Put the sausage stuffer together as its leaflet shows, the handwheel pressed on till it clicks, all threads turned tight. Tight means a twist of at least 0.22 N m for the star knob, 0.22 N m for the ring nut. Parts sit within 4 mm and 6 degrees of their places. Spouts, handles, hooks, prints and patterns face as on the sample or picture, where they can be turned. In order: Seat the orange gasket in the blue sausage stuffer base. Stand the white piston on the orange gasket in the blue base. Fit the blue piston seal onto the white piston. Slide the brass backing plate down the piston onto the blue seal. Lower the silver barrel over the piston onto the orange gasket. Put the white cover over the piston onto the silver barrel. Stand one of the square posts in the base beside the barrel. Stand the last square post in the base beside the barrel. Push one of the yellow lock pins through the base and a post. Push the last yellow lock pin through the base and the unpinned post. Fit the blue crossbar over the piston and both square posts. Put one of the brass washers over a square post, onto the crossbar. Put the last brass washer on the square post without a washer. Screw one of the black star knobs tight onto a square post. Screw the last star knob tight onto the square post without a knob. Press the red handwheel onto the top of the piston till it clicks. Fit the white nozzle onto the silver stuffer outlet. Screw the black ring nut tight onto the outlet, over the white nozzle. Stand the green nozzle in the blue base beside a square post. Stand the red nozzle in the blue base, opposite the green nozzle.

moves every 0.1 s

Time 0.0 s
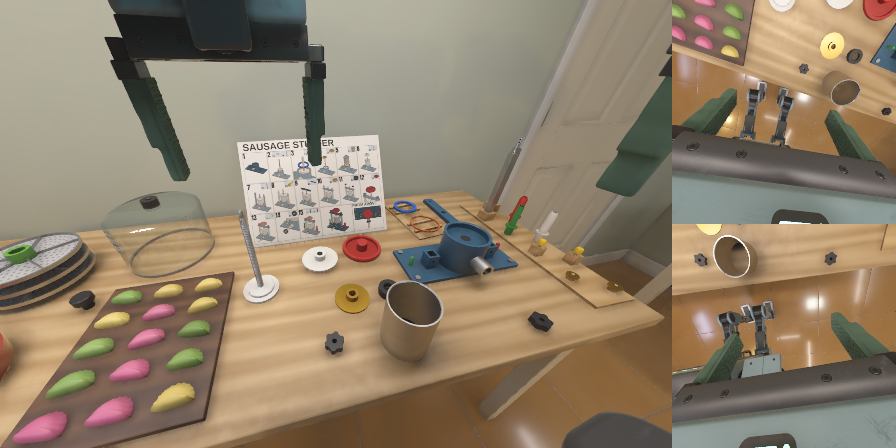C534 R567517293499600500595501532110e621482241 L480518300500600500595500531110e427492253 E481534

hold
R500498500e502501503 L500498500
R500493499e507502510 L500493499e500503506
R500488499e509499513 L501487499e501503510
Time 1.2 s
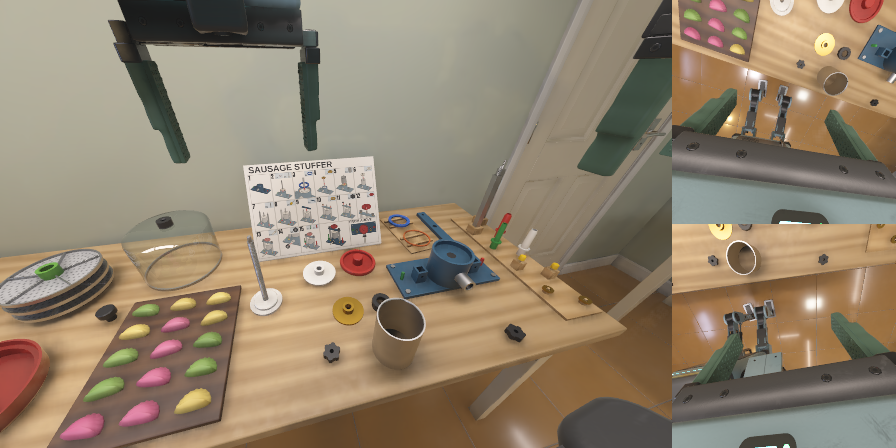C534 R565515298499600501595500532110e623490254 L479515305500600501595500531110e429498259 E481534

R500480500e501482501 L500480500e503480497
R500480500e500482501 L500480500e504480497
R500481500e501482501 L500481500e503480497
R500480500e501481501 L500480500e503480497
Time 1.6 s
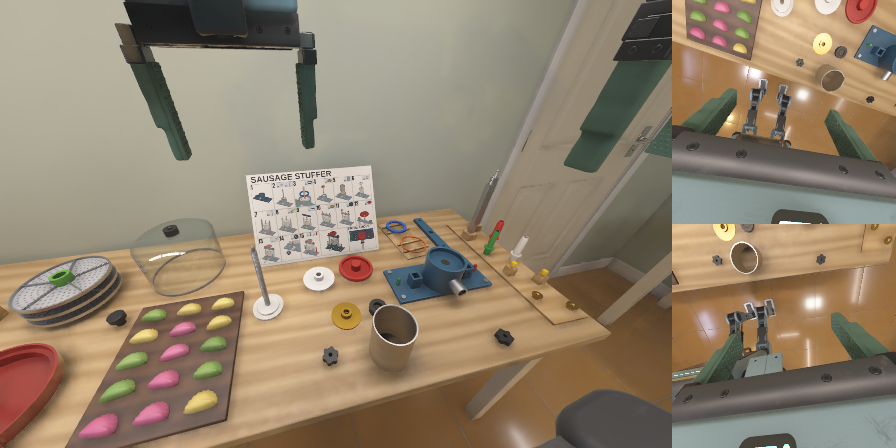C534 R564515300499600501595500532110e622491257 L478515307500600501595500531110e429498260 E481534

R500480500e501480500 L500480500e503479497
R500479500e501480500 L500480500e503479497
R500480500e501479500 L500480500e503480497
R500481500e501479500 L500481500e503480497
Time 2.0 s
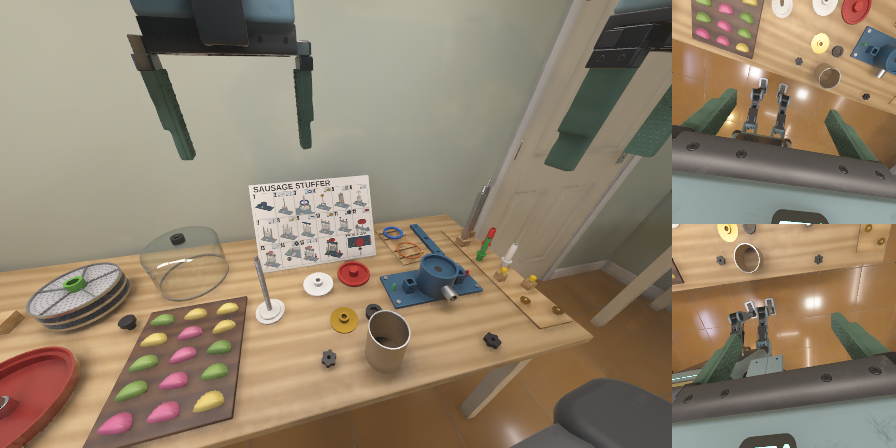C534 R563516303499600501595500532110e621492261 L477516311500600501595500531110e429499262 E481534

R499485501e502480500 L500485501e502482497
R499490502499500500500e502484502 L499492502e500486498
R500497502e501492503 L499498502499500500500
R500501502e501499502
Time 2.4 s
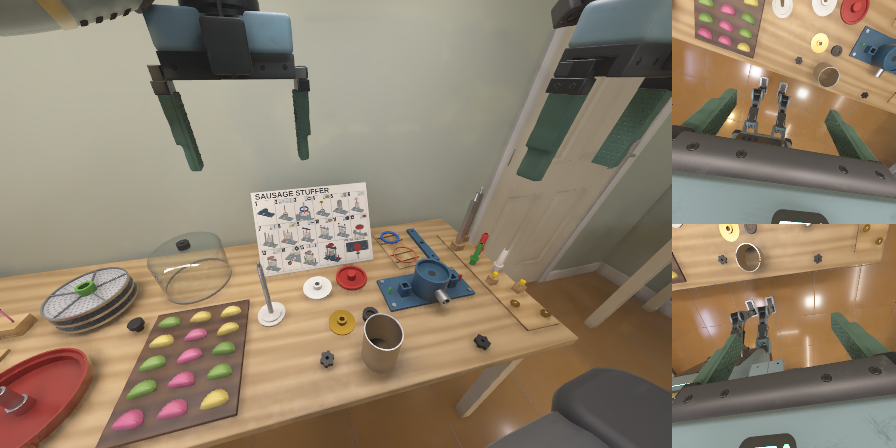C534 R562521308500600500595500532110e620493265 L476521315500600500595500531110e428501265 E481534

Re500502501 L500501500
hold
L500498499
hold
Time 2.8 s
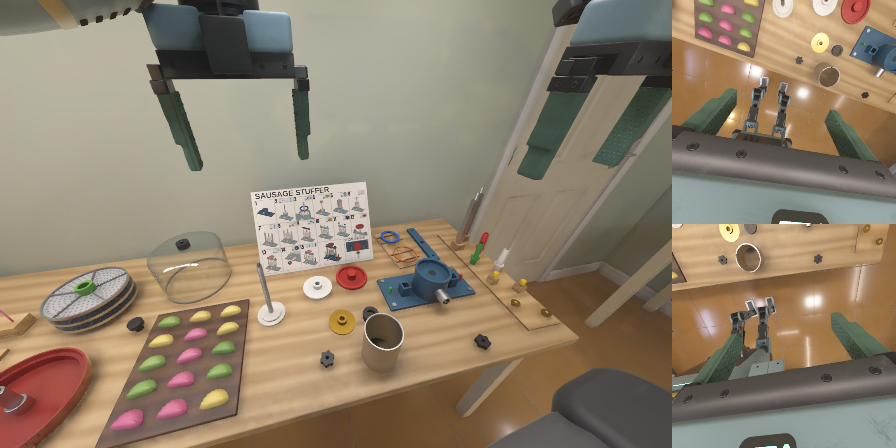C534 R562520307499600500595501532110e620493265 L476520314500600500595500531110e428501265 E481534

hold
R499500500500501502500
R497501499499502504500
R495501499499504506500
R493501499499505508500
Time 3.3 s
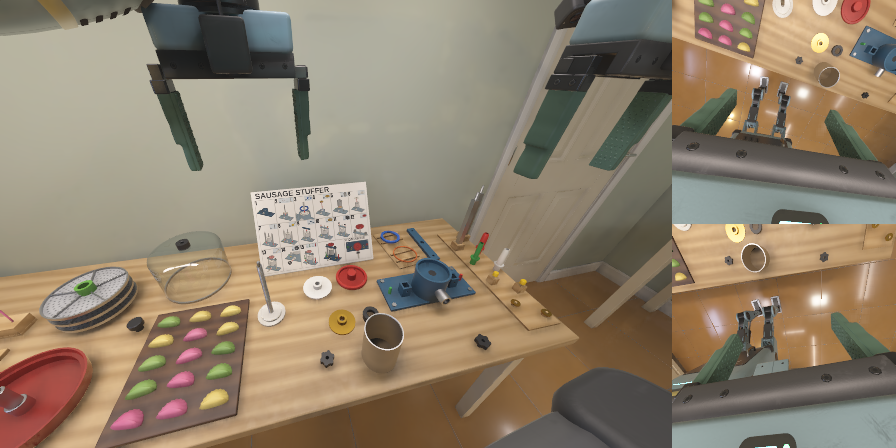C534 R561521307494600499596506529110e622494265 L476520314500600500595500531110e428501265 E481534

R491500499499507511500e507505496
R489500499498508513500e508506494
R487499498497509515500e510509496
R486498499495511518500e511513497
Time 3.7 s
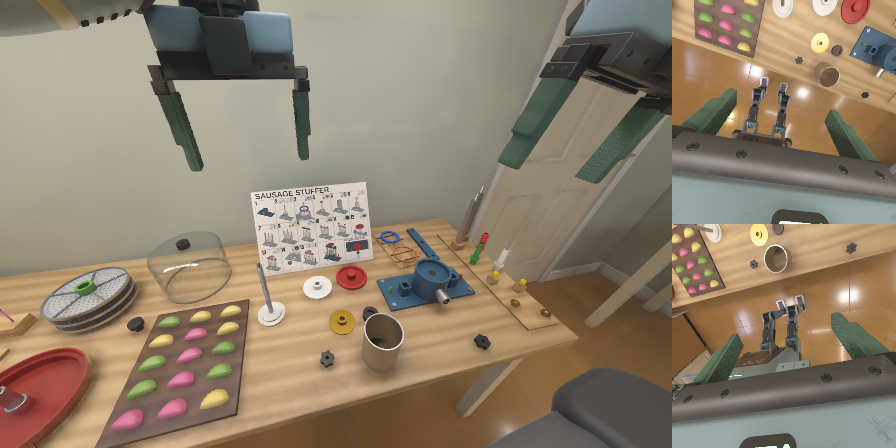C534 R556521307475597497595525517110e625498264 L476521315500600500595500531110e428501265 E481534

R484495499494513520500e512514496
R483492499492513521500e512516497
R481487499490514523500e513518498
R481484500488515525500e513520498
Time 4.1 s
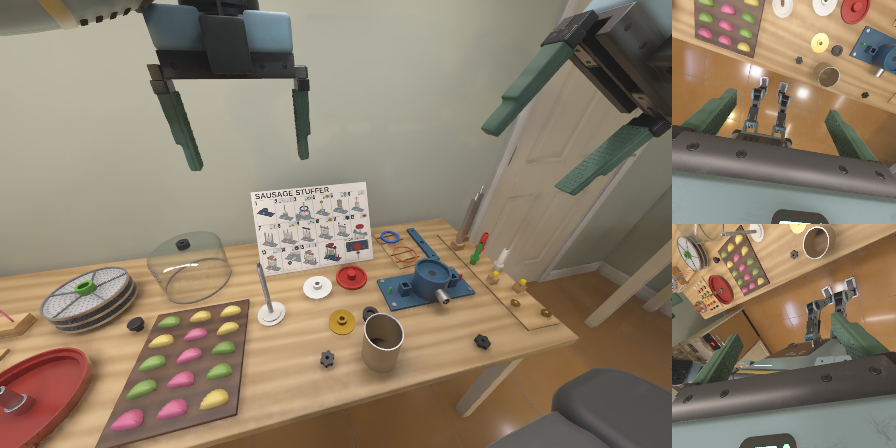C534 R548517306445584494584554493110e630504262 L476520315500600500595500531110e428501265 E481534

R482480501486516527500e514522497
R483475503482516529500e513524499
R485470504479516530500e512525500
R489466506476515531500e512527501
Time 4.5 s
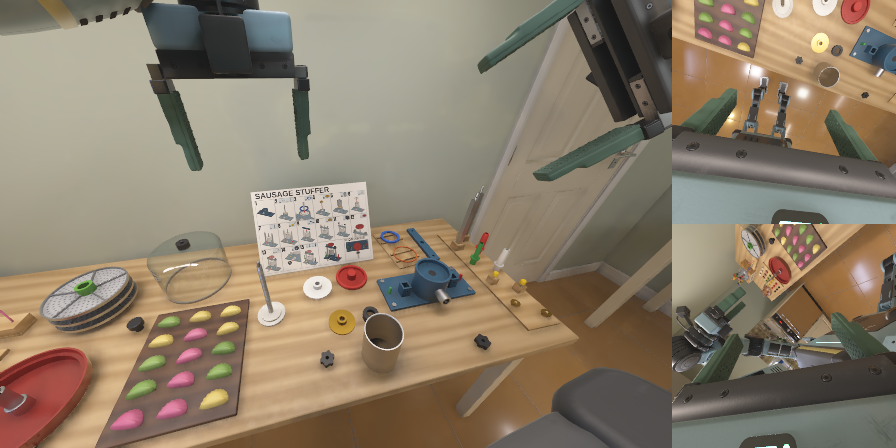C534 R541506307414551494549576458110e636514262 L476520314500600500595500531110e428501265 E481534

R493462509473514532500e511529503
R499461513469512532500e509530505
R504461516466510533500e507531506
R509461520463507533500e506532507
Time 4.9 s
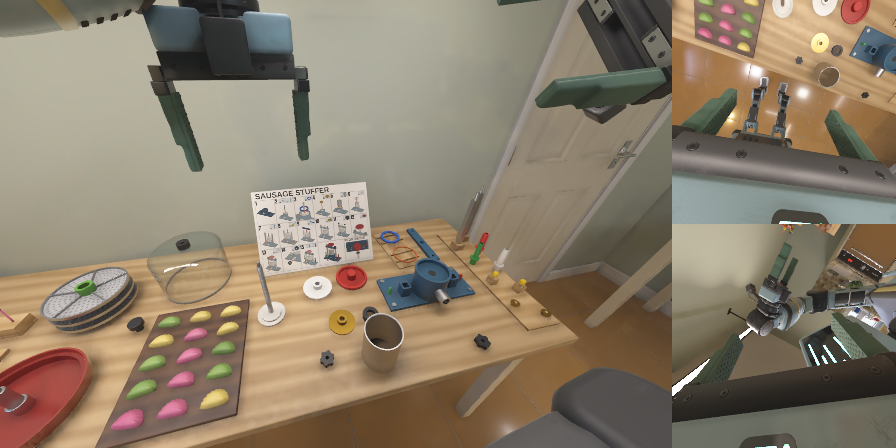C534 R540490313400503499502560420110e640526263 L476521315500600500595500531110e428501265 E481534

R514464525460504534500e503533511
R517469530457501534500e501534513
R519475534455498533500e499532514
R519483538454495533500e497531516
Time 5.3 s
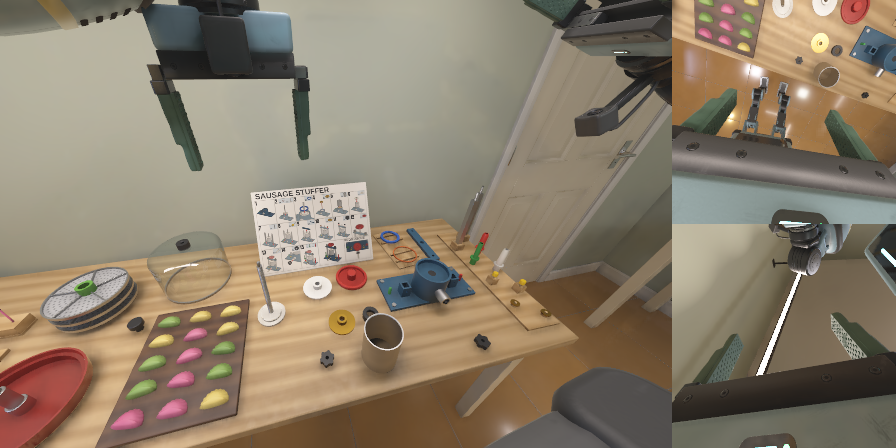C534 R547476325410459515486494401110e640540268 L476521315500600500595500531110e428501265 E481534

R517493542452492532500e493531519
R512503544452489530500
R505512544451487530500
R496521542450485528500
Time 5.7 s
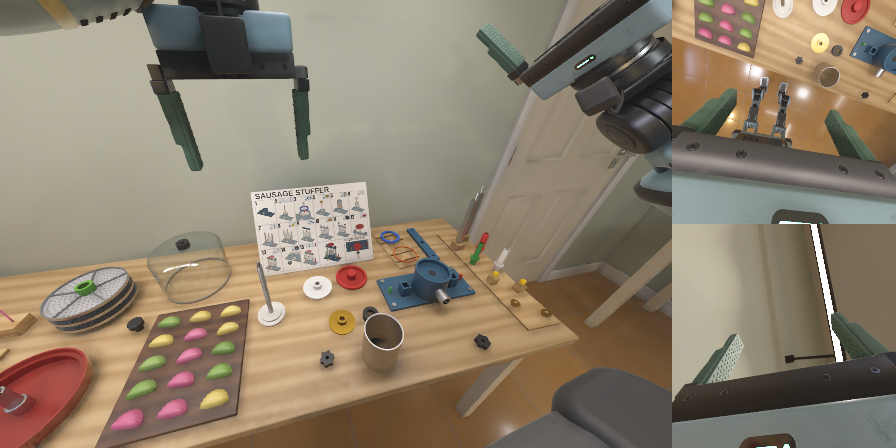C534 R552477344430442542519429432110e636553277 L476520314500600500595500531110e428501264 E481534

R486530538450483525500
R476536533451482523500
R466542526451482520500e479518525
R458546517451483516500e478513524
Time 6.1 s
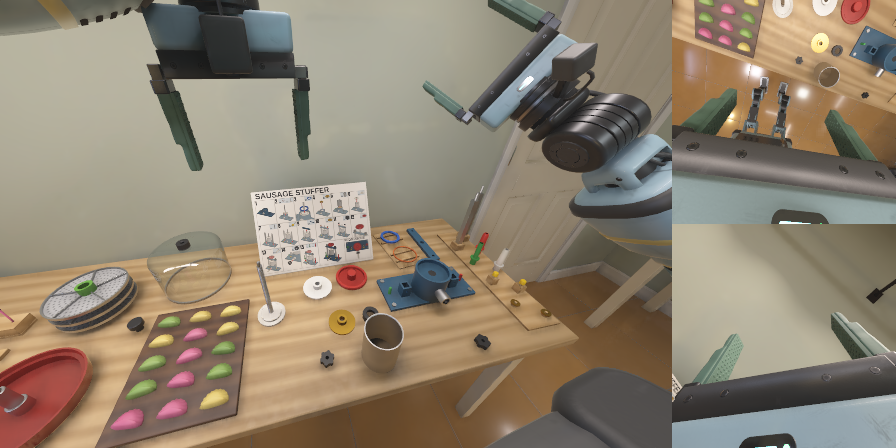C534 R542493358434459563557418506110e628562287 L476520315500600500595500531110e428501265 E481534

R458549510453486512500e480508521
R464552509456491506500e484503517
R473556509459496501500e487499514
R479557506462500499500e489497512
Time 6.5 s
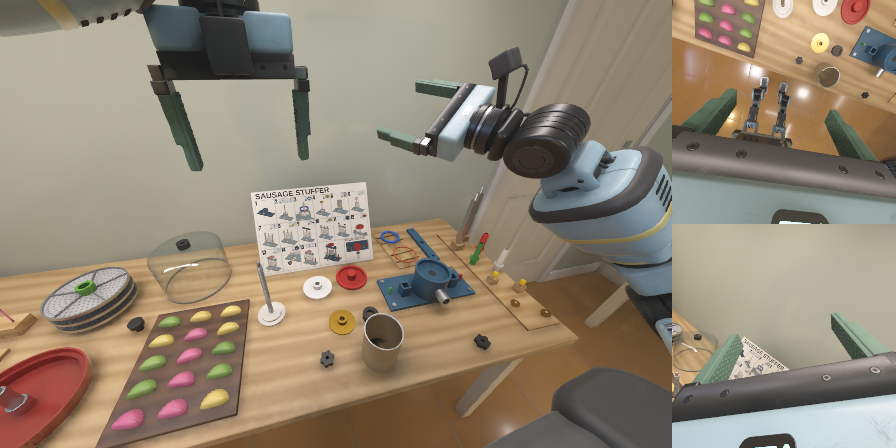C534 R526515362427496569560449561110e620564296 L476521315500600500595500531110e428501265 E481534

R483558502463502497500e489496511
R486554496465503495500e489495511
R490551491467505493500e489494511
R493550487469506492500e489495511
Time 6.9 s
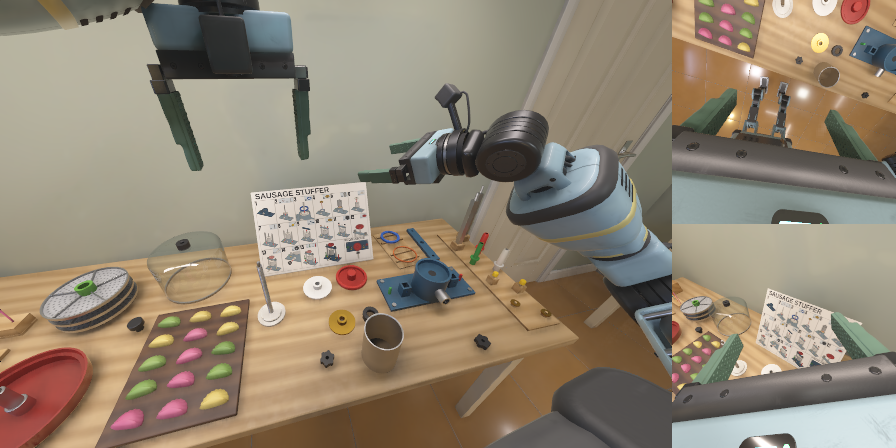C534 R520540361432537563562483577110e616562300 L476521315500600500595500531110e428501265 E481534

R496544485472507492500e489494510
R499541483474508491500e490494509
R503536482477508490500e490493508
R506532482479508489500e491494508
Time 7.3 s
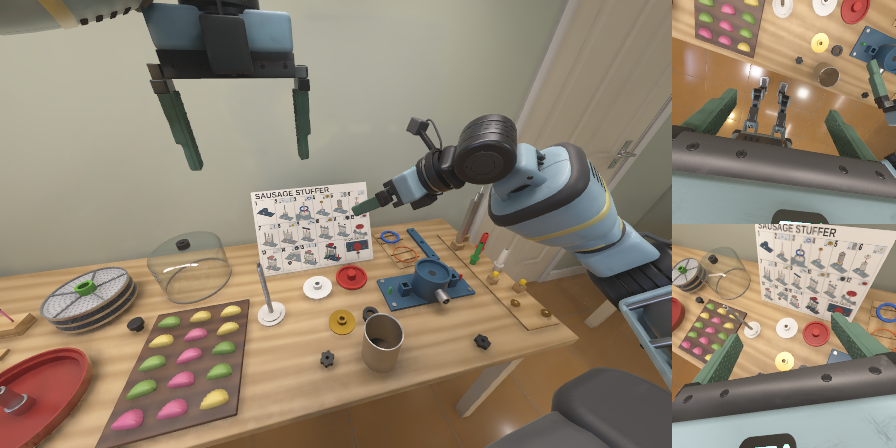C534 R519558353446568550570503571110e611560304 L476521315500600500595500531110e428501265 E481534

R507528482481508489500e491494508
R508524483484508489500e492495507
R510519484486508489500e492495506
R510516484488507490500e493495505
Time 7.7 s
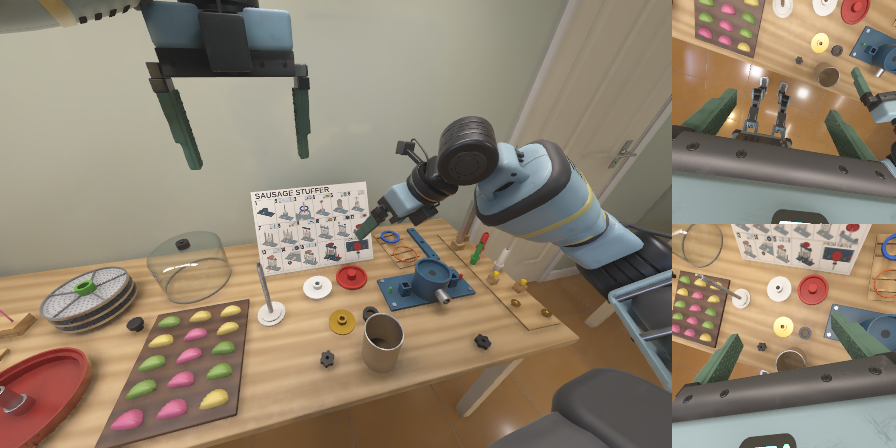C534 R523568346464586536579508561110e608558307 L476520314500600500595500531110e428501264 E481534

R510514486490507490500e494495504
R510511488492506491500e495496504
R509508490493505492500e494496504
R508507491494505493500e496497503
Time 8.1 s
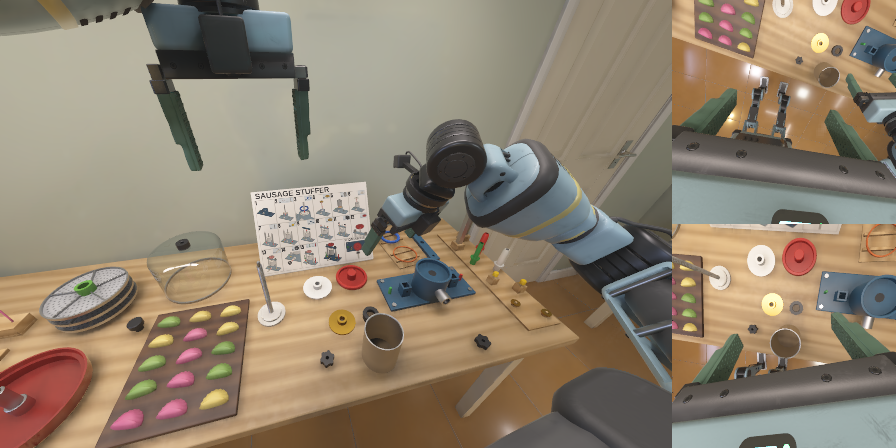C534 R528573340480594527585504552110e606556308 L476520314500600500595500531110e428501265 E481534

R506504494496504495500
R505504495497503496500
R504502497498502497500
R502501498
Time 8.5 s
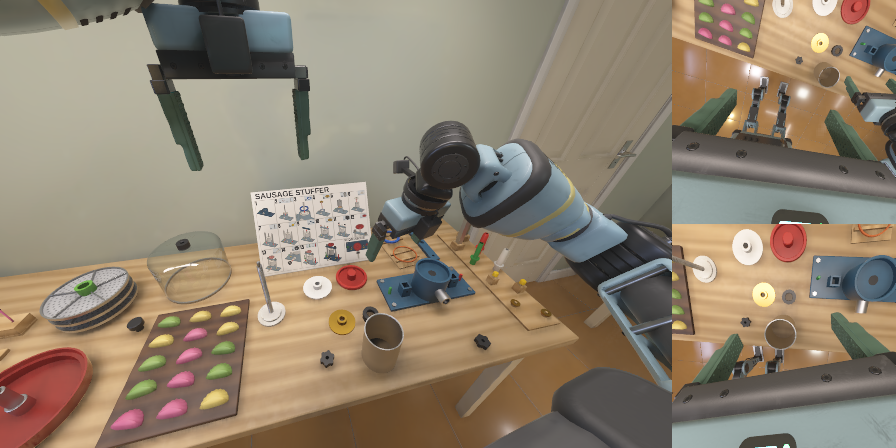C534 R530575338487596523588500548110e605555309 L476520315500600500595500531110e428501265 E481534

hold
R500500500
hold
hold
L495503499500500500460
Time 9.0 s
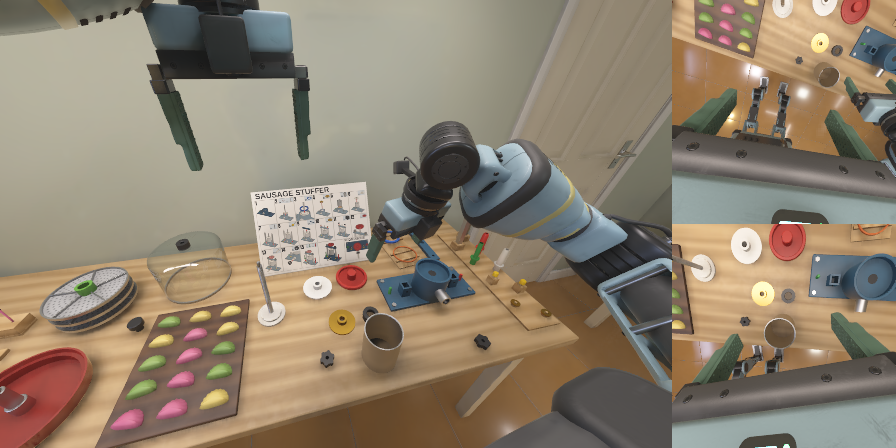C534 R530575338487596523588500548110e605555309 L476521314500600500595500531110e428501265 E481534

L489508496500501500460e484500496
L479514493500501500460e471498490
L469520490500502500460e462497485
L462525487500502500464e455505484
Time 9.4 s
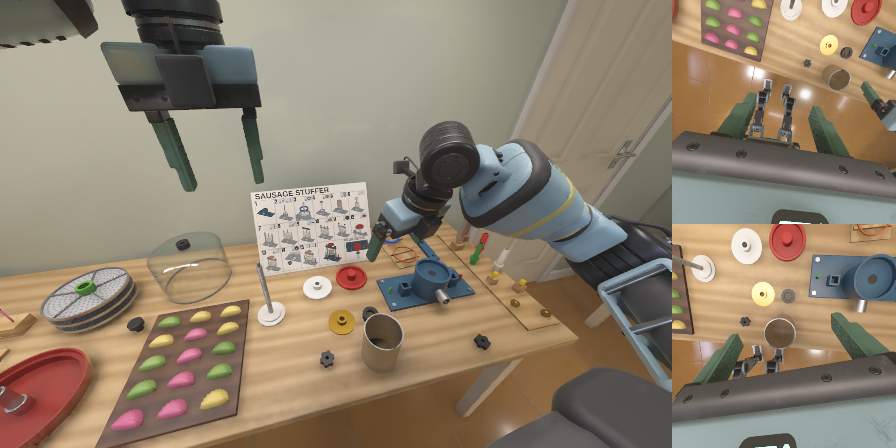C534 R530575338487596523588500548110e605555309 L465528311500600500596500529059e417500261 E481534

L458529486500502500500e452514485
L457529486500503500500e454517484
L457529486499503500500e457518481
L457531486499503500500
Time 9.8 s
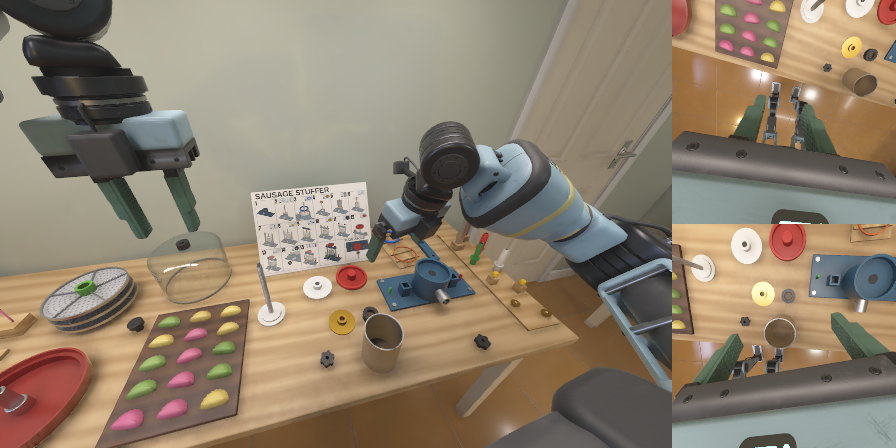C534 R530575338487596523588500548110e605555309 L446541305500600500597500525044e397507253 E481534

L458529486
L457529486500502500500
L457529486500503500500
L461526487500503500500e473518475
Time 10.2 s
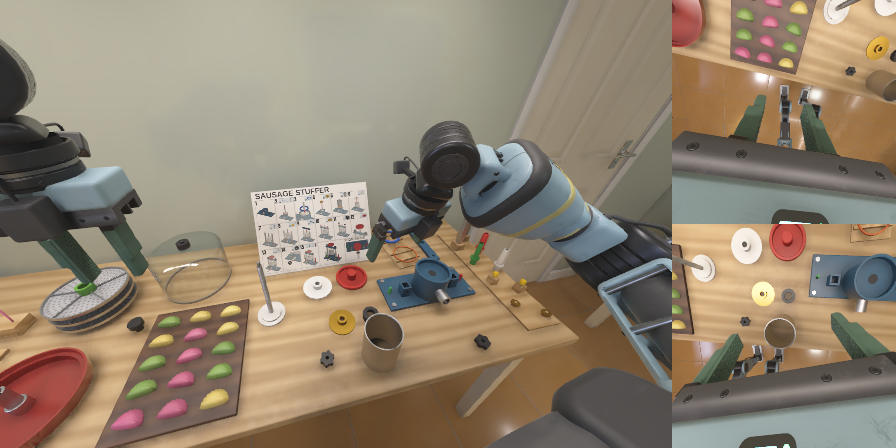C534 R530575338487596523588500548110e605555309 L428554299500600500598500521044e381517243 E481534

L466523489e479515478
L477516492499501500500e486512485
L486510495e492506490
L494504498500501501500
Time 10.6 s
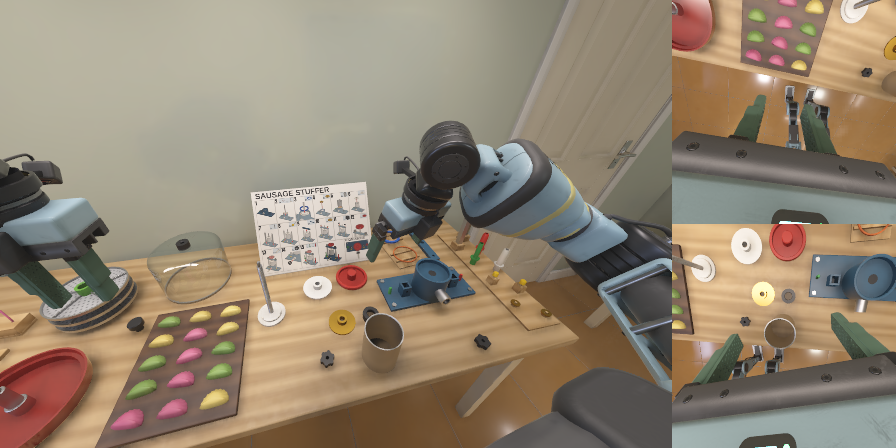C534 R530575338487596523588500548110e605555309 L419560295500600500598500520044e374522235 E481534

L498502499
hold
hold
hold
B501498500
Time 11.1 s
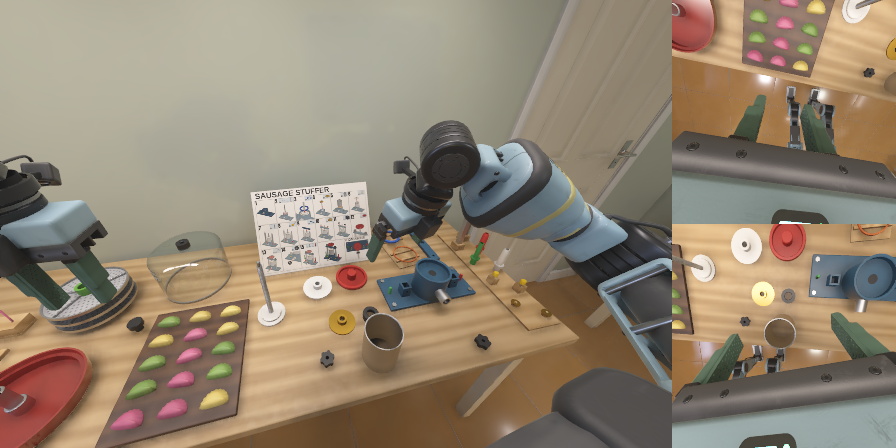C534 R530575338487596523588500548110e605555309 L418560295500600500598500519044e374522235 E481534

B502495499
B504491498
B506486498
R501501501499500500500 B508483497
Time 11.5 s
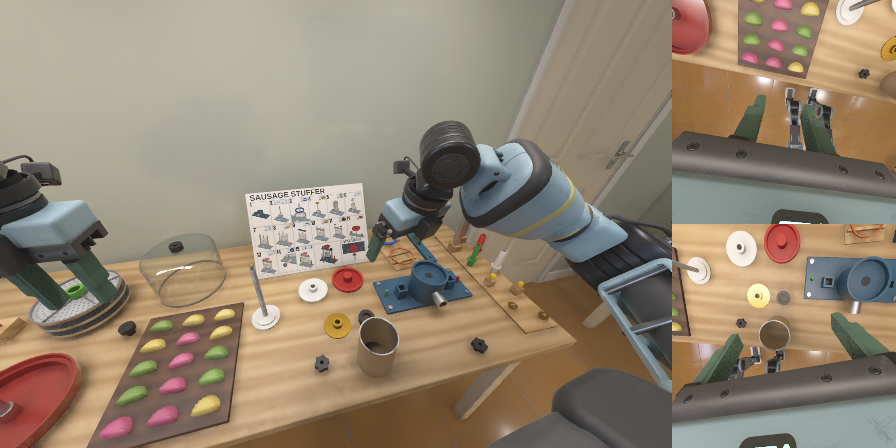C534 R530575338487596523588500548110e604555309 L418560295500600500598500519044e373522234 E481534

B509480497
B510476496
B511473496
B513471495
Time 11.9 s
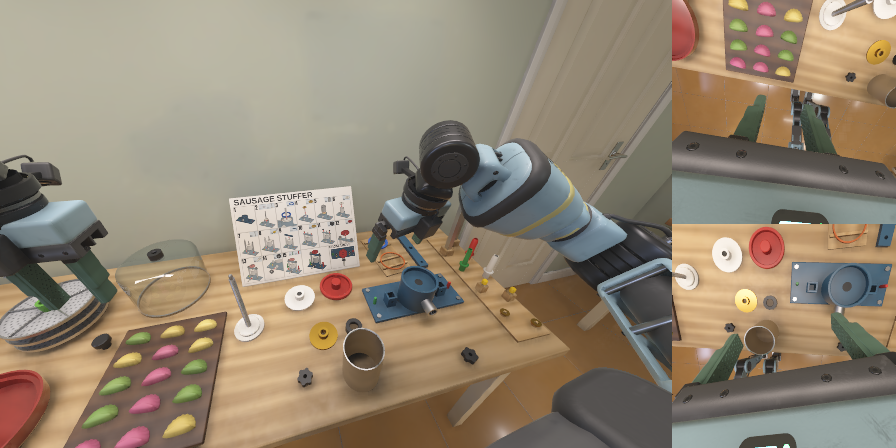C534 R530575338487597523588500548110e603555308 L418560295500600500598500519044e372522234 E481534

B514469494
B514466494
B515465494
B516463494
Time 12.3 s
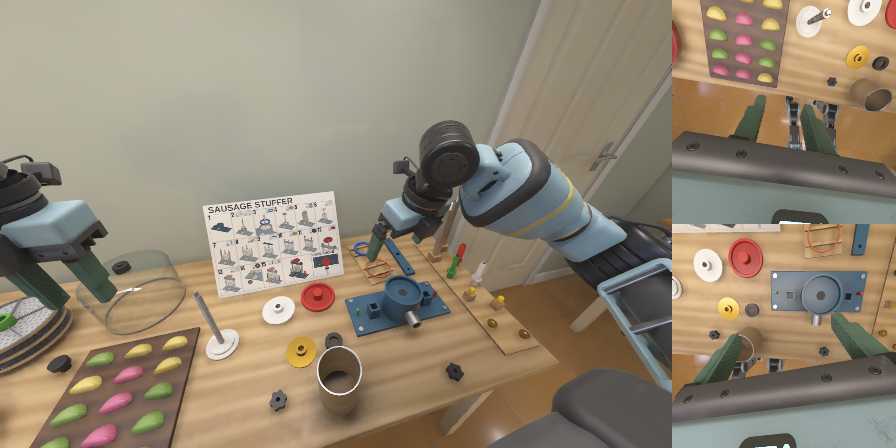C534 R530575338487597523588500548110e603555308 L418560295500600500598500519044e372522233 E481534

B516462494
R500500501 B516462494
B517462493
B517462493
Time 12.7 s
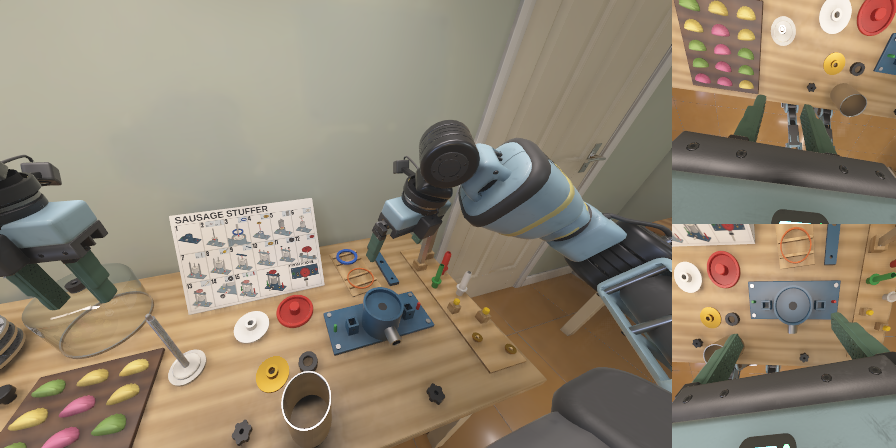C534 R530575338487597523588500548110e603555308 L418560295500600500598500519044e372522233 E481534

B516462494
B516463494
B515465494
B514467494
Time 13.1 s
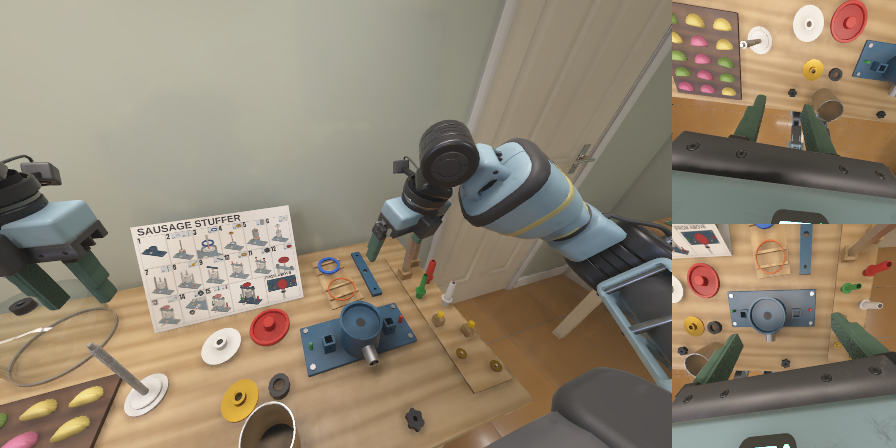C534 R530575338487597522588500548110e603555308 L418560295500600500598500519044e372522233 E481534

B513469495
B513471496
B512474496
B510477496
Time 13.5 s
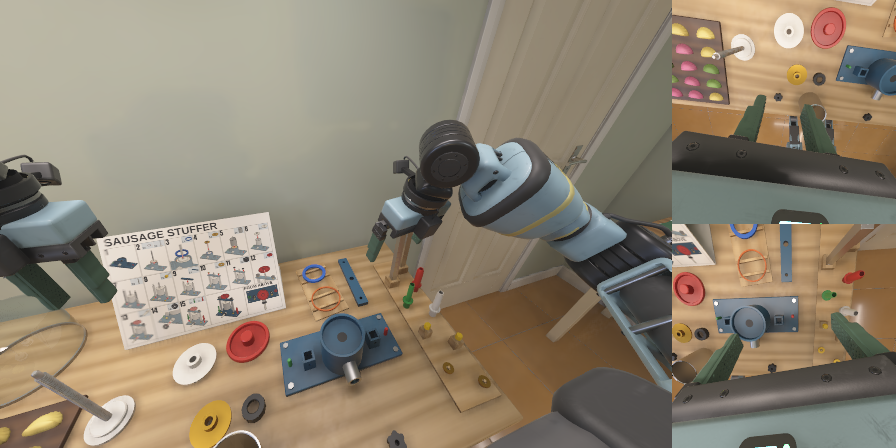C534 R530575338487597522588500548110e603555308 L418560295500600500598500519044e372522233 E481534

B508480496
B507484497
B506488498
L499500500 B504491499
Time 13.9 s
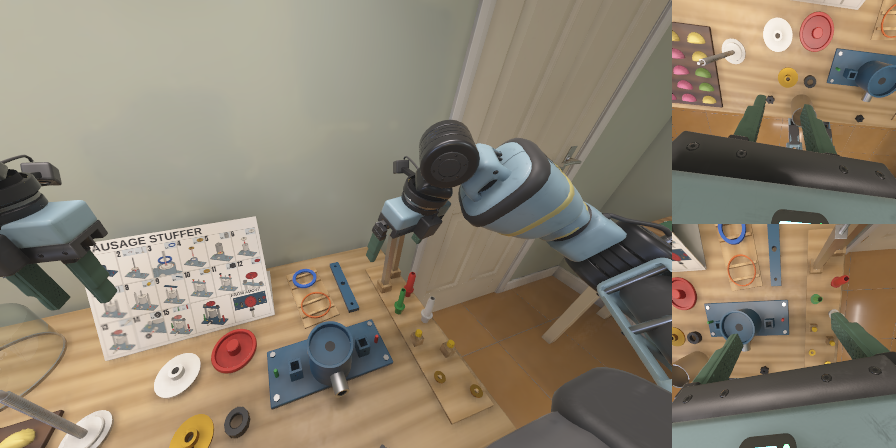C534 R530575338487597522588500548110e604555309 L418560295500600500598500519044e373522234 E481534

B502495499
hold
hold
hold
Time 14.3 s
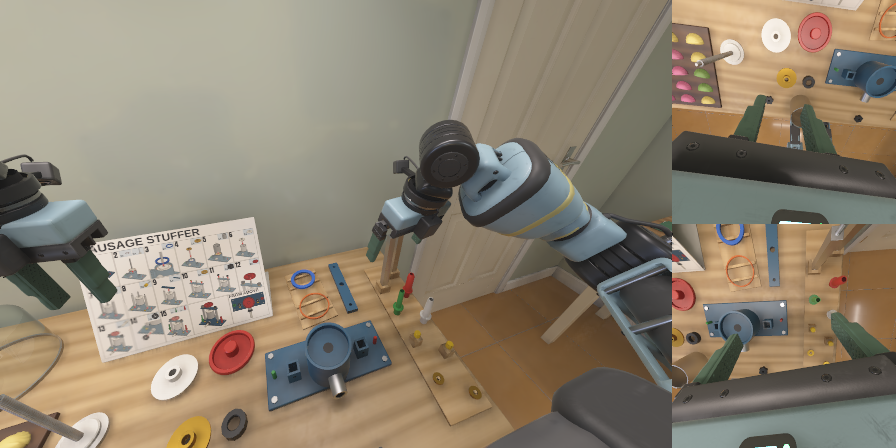C534 R530575338487597522588500548110e605555309 L418560295500600500598500519044e374522235 E481534

hold
hold
hold
hold
hold
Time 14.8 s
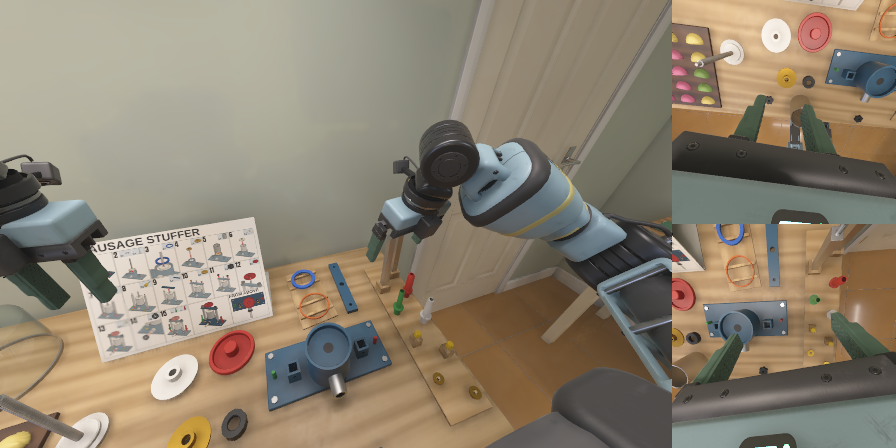C534 R530575338487597522588500548110e604555309 L418560295500600500598500519044e374522235 E481534

E509508
E522520
E530527
E524521
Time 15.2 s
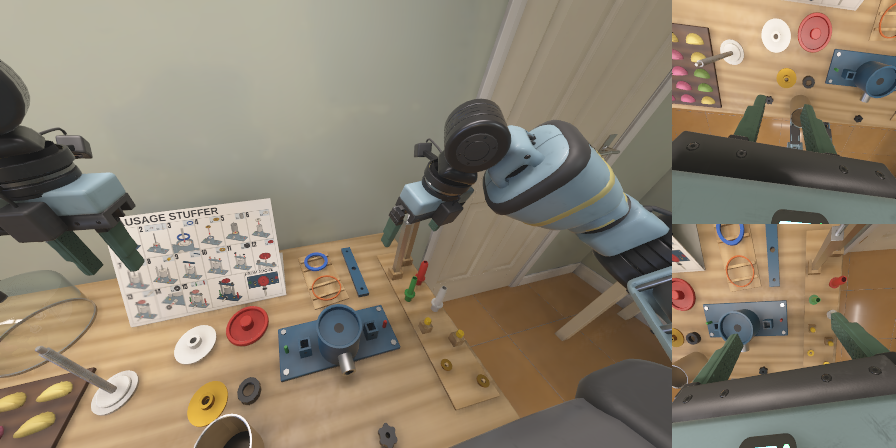C538 R539573336489597523592500540110e611553301 L425558303500600500599500511044e375520246 E486538

hold
hold
hold
hold
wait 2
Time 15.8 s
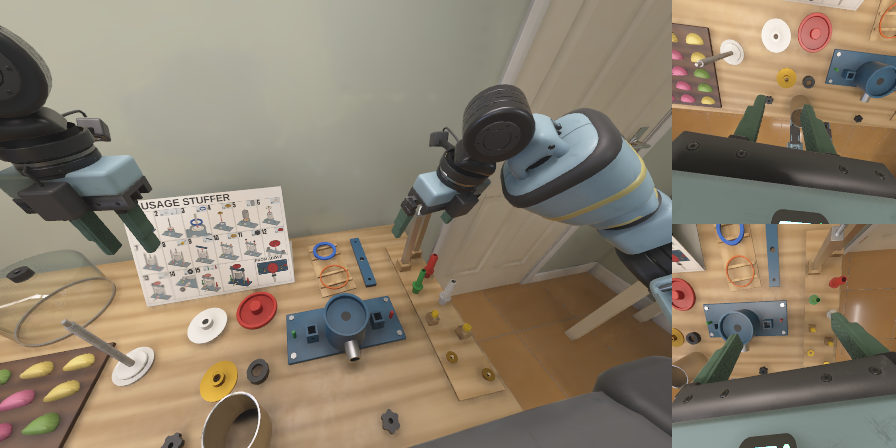C540 R543572335490597524593500537110e613553298 L427557305500600500600500508044e375520251 E488540

R496505502499500500460e499497501 L494505499
R491512505499499499460e497496503 L485511497500501500500
R483523509498499499460e488502508 L472520494500502500500
R476533512496499498460 L462527492500503500500
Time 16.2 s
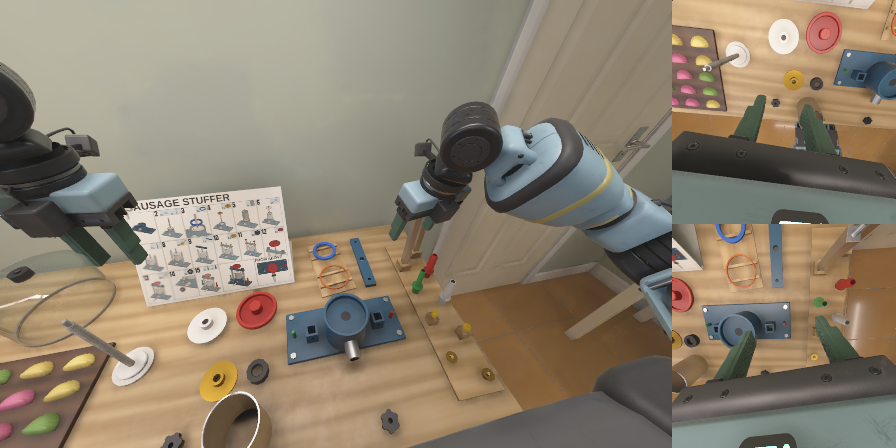C540 R537580338491597521592500538070e611552299 L418564304500600500600500506044e371523247 E488540

R471539515495498498474 L456531491500504500500
R468543517495497498500 L454532491500504500500
R467544517495498498500 L454532491500503500500
R468544517496498497500 L454532490500503500500
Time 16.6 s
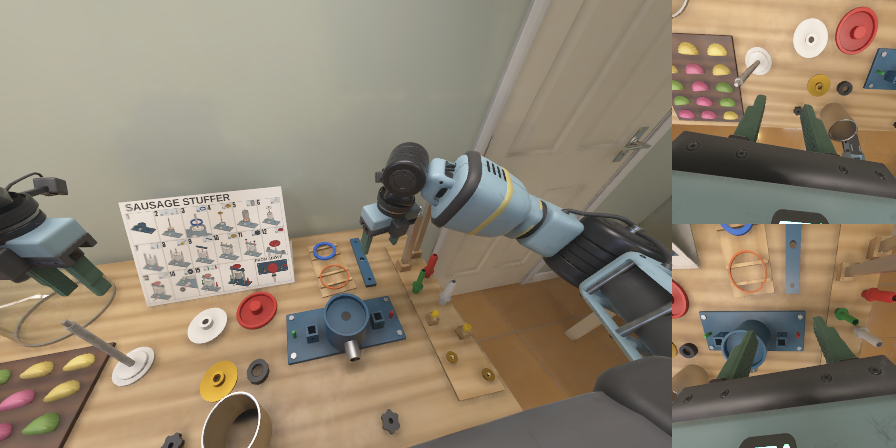C540 R524598345494599513591500541062e597560306 L398578300500600500600500500044e363533234 E488540

R468544517496498497500 L455532490500504500500e489513472
R468544517496498498500 L459529492500503500500
R468545517495497498500 L469521494500502500500
R468543517495497498500e455510505 L480514496
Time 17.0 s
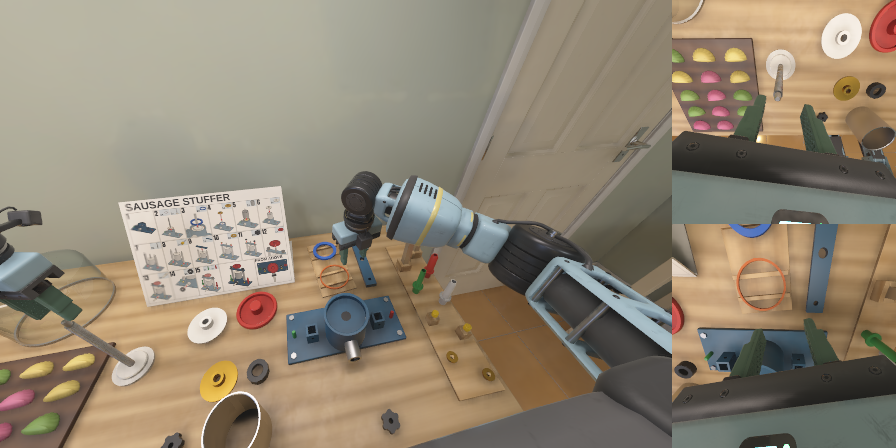C540 R510618352498600504589500545048e580568310 L383589297501600500600499496044e360538224 E488540

R470540516496498498500e454512502 L491507498500501501500
R474535515497499498500
R481527510497499499500
R488515507499499500500
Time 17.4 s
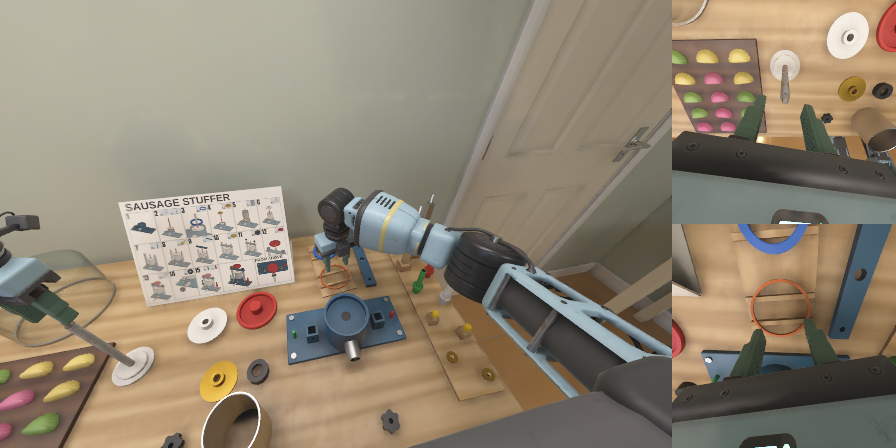C540 R500631357500600499589500546048e561572310 L381590296500600500600500495044e359538222 E488540

R495508503
hold
hold
hold
R499507500
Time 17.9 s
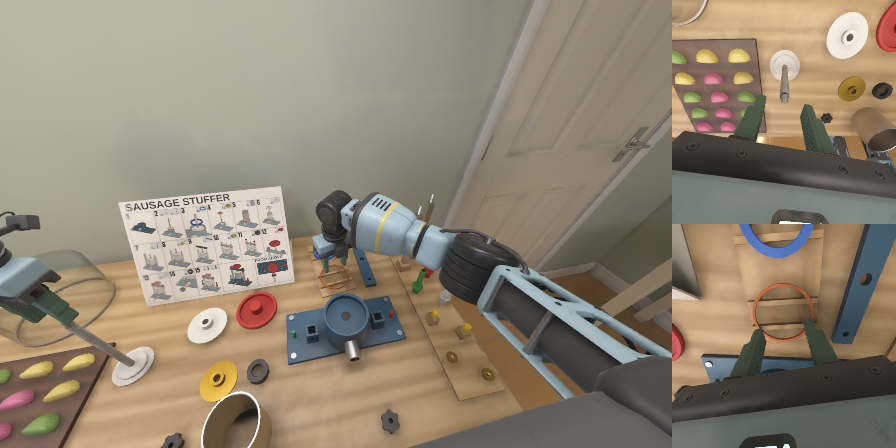C540 R499633357500600499588500547048e559572309 L382590296500600500600500495044e359538222 E488540

R499515501
R499522500
R499524501
R500521500
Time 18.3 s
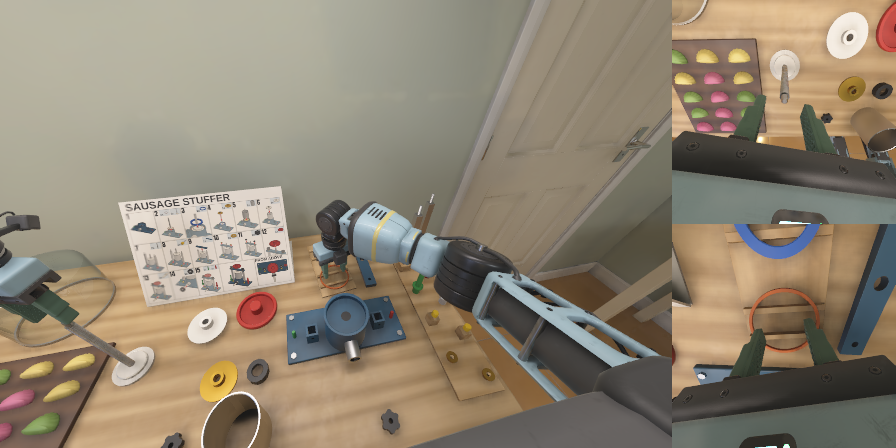C540 R498641358500600499588500547048e556576308 L382590296500600500600500495044e359538222 E488540

R500513500
R500506500
hold
hold
